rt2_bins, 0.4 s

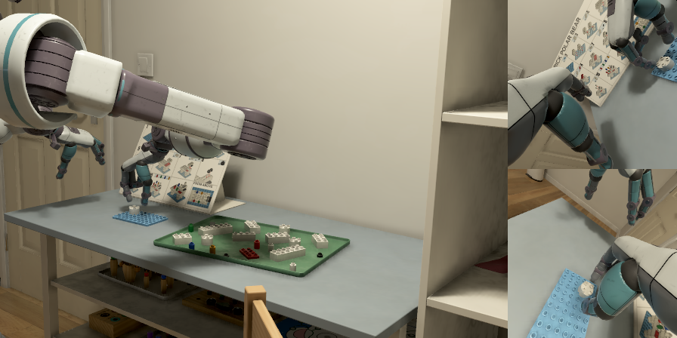R 684 -52 60, 0 0 -100, 25 97 0, 25, tips 22 26 153, 22 90 155, 9 55 83. L 680 149 142, 40 26 -88, -84 48 -24, 119, tips 22 14 152, 30 -130 154, 6 -130 154. Camera -1048 -1081 567, 92 34 -20, 35 -94 3

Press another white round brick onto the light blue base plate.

0 98 68 151 127 129 132 200 127 129 127 128 127 128 128 128 131 128 128 128 128 128 128 0 128 128 128 128 128 128 128 128 128
